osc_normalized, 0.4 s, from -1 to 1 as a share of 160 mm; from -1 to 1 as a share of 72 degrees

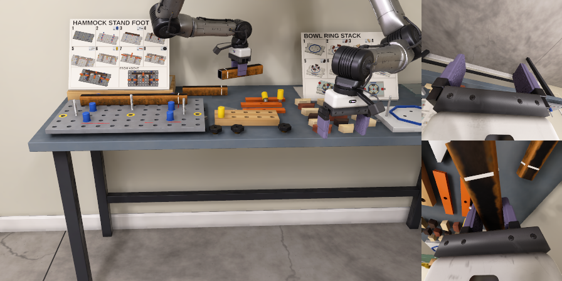R -293 -18 130, 0 0 -100, -96 -27 0, 38. L 446 50 180, 0 0 -100, 0 -100 0, 94. Base. Camera 1278 -462 593, -88 18 -44, 20 98 0

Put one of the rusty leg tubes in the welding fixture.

[0.286, -0.513, -0.003, 0.002, 0.001, 0.211, 0.40, 0.000, 0.000, 0.000, 0.000, 0.000, 0.000, -1.00, 0.000, 0.000, 0.000]
